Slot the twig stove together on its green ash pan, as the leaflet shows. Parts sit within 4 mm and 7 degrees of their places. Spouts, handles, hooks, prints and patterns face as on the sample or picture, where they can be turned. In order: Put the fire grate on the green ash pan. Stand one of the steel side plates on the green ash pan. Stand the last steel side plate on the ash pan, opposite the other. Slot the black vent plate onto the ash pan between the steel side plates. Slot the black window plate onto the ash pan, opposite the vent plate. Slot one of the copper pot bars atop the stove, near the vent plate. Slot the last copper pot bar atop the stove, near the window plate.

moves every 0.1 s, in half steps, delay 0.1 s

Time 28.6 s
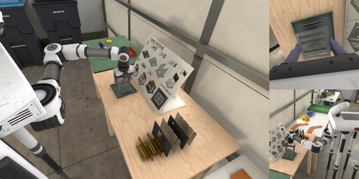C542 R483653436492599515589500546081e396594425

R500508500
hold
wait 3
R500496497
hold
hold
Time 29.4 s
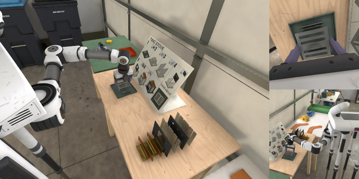C542 R482656436492599515589500545081e396596425

hold
R501510504501498502500
R503522508503498500500
R502528506
R501524502
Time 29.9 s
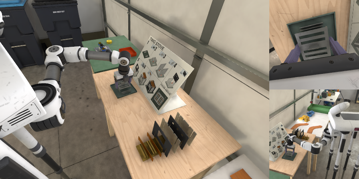C542 R483659437492598516589500546081e397596425

R500516500
R500512500500500500517
hold
R500502500
hold
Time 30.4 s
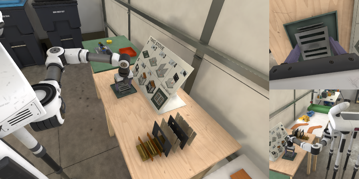C542 R483662437492598516589500546081e397598426

hold
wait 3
R500484500
R499466498
R503436493
R510416486497500500500
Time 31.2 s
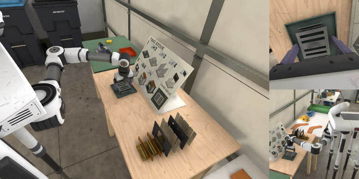C542 R483659437492598516589499546098e397597426

R523408467
R532414448496502498460
R542428428496502498460
R549440417496502498460
R554454410496502498500
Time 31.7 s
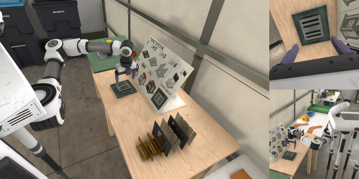C542 R489639427494599514589499545098e402587424

R556464406494502499460
R560472404494500499460
R560478404496500498467
R560484404495502496500
R558488402493502497500
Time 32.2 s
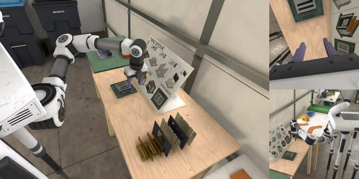C542 R503629403495599511589500545047e419580423

R560490401493502497500
R560492401
R560496401496502498500
R560498401495502496500
R560500401495502496500
